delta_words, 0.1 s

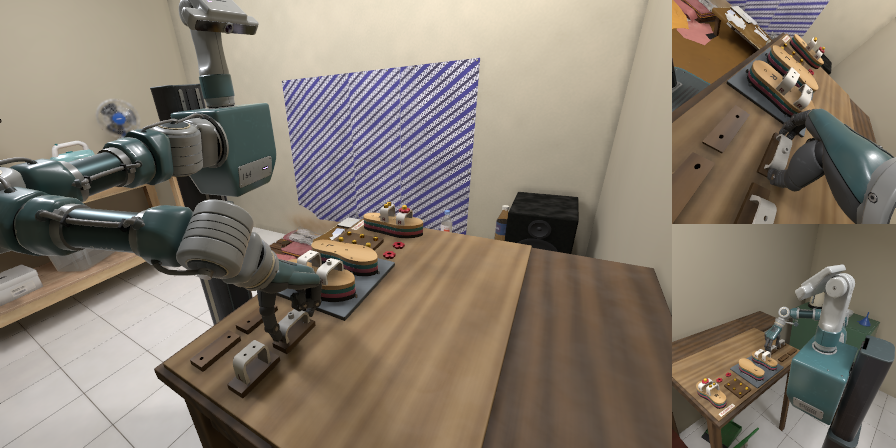R -102 346 425, 0 100 -1, 56 1 83, 55, tips 15 12 124, 23 82 126, 6 82 125, -10 40 60, -21 40 55. Base. Camera 390, -3 39 92, 100 9 0

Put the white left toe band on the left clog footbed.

R right 3 up 29 away 5 tipaway 0 close 15t501514499i499493500m500494499r500501497l500500499
